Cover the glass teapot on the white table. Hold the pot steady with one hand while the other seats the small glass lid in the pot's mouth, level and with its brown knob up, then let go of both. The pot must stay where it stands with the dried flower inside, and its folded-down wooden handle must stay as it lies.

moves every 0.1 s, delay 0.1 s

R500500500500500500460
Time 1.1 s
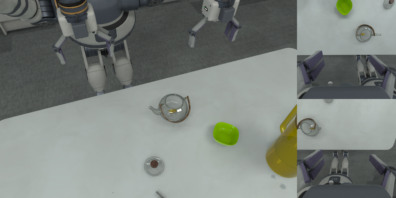C553 R459614371500600500406500466120e396575388 L550618395500600500406500466120e496567434

R502502498500499500460 L501502498499502500500
R505505494499498499460 L502505496496504501500
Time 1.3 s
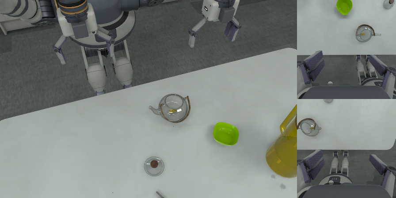C553 R459614371500600500406500466120e397575388 L551618395500600499406500467120e496567434

R509509490497498498500 L504510493493507502500e503499500
R513512486496497498460 L505513490491510503500e505500500
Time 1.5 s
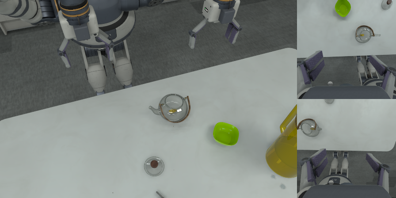C553 R461616369501600498407501464083e398576387 L551620393498600495404497472120e496567434

R516516483496495497461 L505516488489513503500e507499500
R519518480495494497500 L505517488488513503500e508498501
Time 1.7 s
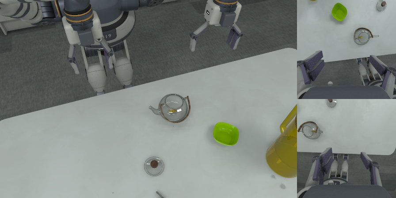C553 R465619365503600496408501461080e400578386 L552623391495599487402493482120e498567434

R519519478494494496500 L503518489488513503500e509497502
R520520477494494496500 L502519490488513503500e511498502
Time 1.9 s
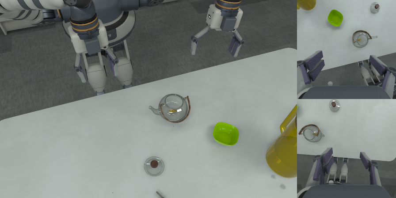C553 R469623361506600492410502457058e402580384 L553627388491597480401489492120e500566435

R521520477494494496500 L500519490488513503500e512498503
R521520478494494496500 L499519491488513503500e513497503
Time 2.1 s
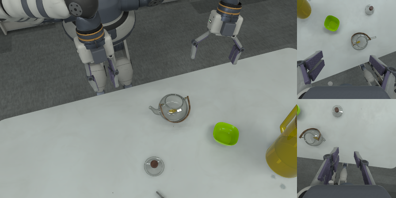C553 R473627356509599489412502453044e405582383 L553631386487595472401487503120e503566435

R521520478494494496500 L496520493487514503500e514497503
R521520477494494495500 L495520494488514503500
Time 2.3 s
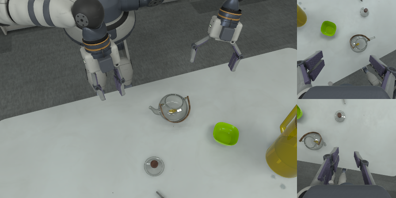C553 R478631351512598486414503449044e408585381 L553636385481592465402485514120e506565436

R521521477494494495500 L493521496488513503500
R520519477494494496500 L492519497488513503500
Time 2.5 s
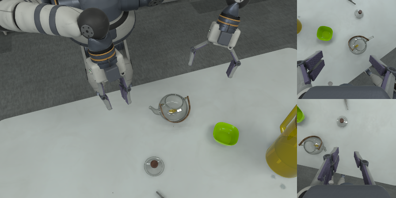C553 R482636346515597483416504445044e410588380 L551640383475588460404485526120e510565437

R520519478494494496500 L490519499488513503500e518501502
R521520478494493496500 L489518500488513503500e517504499
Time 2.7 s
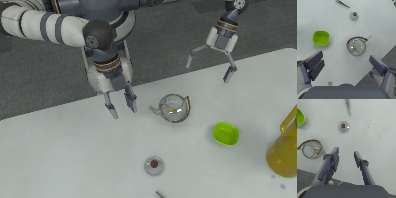C553 R486640342518596480419503442044e413591379 L549644383469584455408486536120e514565437

R521521477494493496500 L488518500488513504500
R520520478494494495500 L488518500488513504500
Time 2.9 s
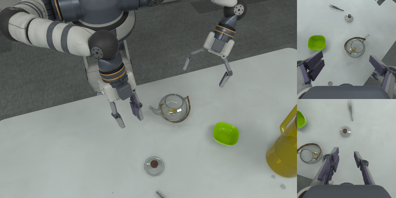C553 R491645337522595478422503437044e417595378 L547648383463579451412487546120e518565438

R520521479494494495500 L488518501489514503500
R520522479494494496500 L487518501489514503500
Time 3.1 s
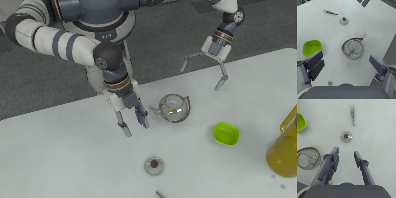C553 R495649333526593475425503434044e420599377 L544652383456573448418490556120e524567438

R519524479493494496500 L487518500488513504500
R518525480493494496500 L488518499488513504500
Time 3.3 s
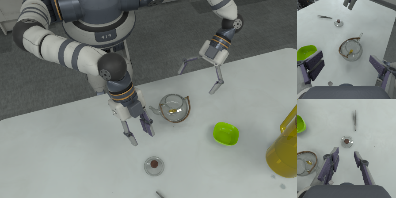C553 R499654329529592473428502430044e423603377 L541656383449567447424493565120e530569439

R516524483494494496500 L487517498488513503500e523518494
R514523486495495496500 L487517498489513503500
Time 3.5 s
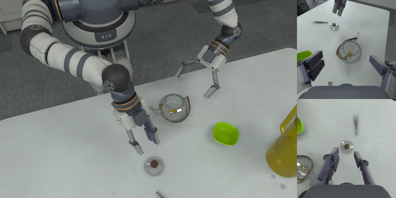C553 R503659325533590471432501427044e426607377 L538660382442561446431498573120e536573438

R510519489496496497500 L488516497489513503500
R507515494497497498500 L488515496490512504500
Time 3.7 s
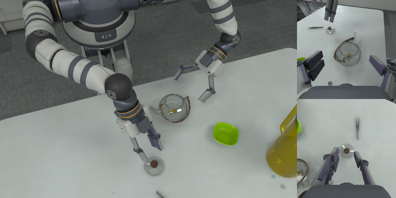C553 R505664323536588469434501425044e428611377 L536663382436556448439503579120e540577436

R504510497497498498500 L490511496491510503500
R501507498 L493508497494506502500
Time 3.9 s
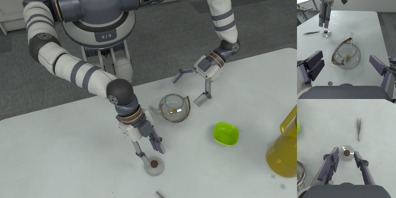C553 R506666322537587468435500424044e428613376 L534666381430551450445507583120e544582435

R500503499 L496504498497503501500
R501502500 L498502499499502500500
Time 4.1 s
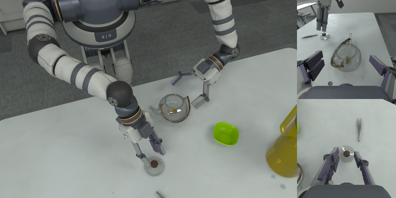C553 R506667322538587468435500424044e427613376 L533667380428549450447509585120e545584435

hold
hold
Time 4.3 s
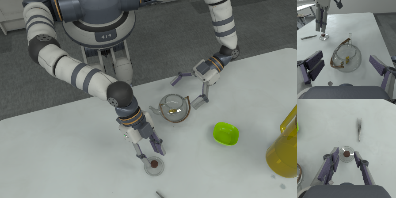C553 R506667322538587468435500424044e427613376 L532667380428549451448509585120e545584434

R500501500 L499501500
R501507499 L495505496
